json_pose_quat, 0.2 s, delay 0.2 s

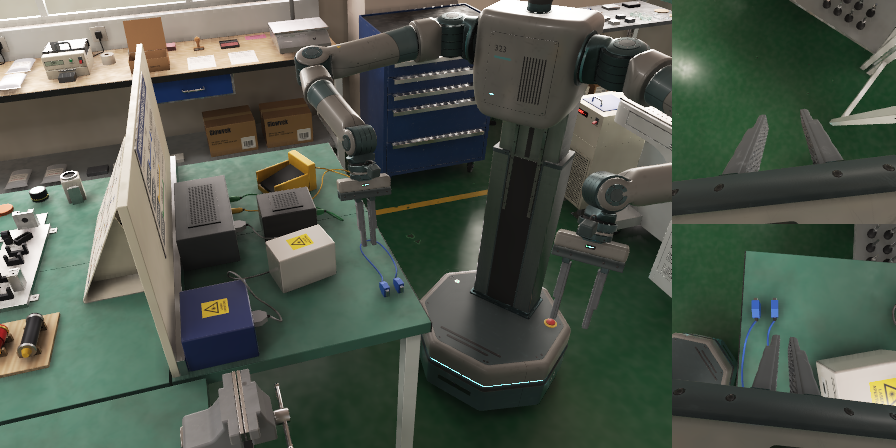R 650 -122 124, 21 26 -94, 76 -65 -1, 13. L 666 392 171, 42 7 -91, 17 -99 -1, 49. Base. Camera 1544 544 968, -62 -53 -58, -63 77 -4
{"right": {"position": [0.650, -0.122, 0.124], "rotation": [0.074, -0.895, -0.413, -0.154], "gripper": 0.013}, "left": {"position": [0.666, 0.392, 0.171], "rotation": [0.021, -0.973, -0.080, -0.216], "gripper": 0.049}, "base": [0.000, 0.000, 0.000]}

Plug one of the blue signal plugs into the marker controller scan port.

{"right": {"position": [0.659, -0.077, 0.097], "rotation": [0.085, -0.862, -0.476, -0.152]}, "left": {"rotation": [0.020, -0.973, -0.080, -0.215]}}
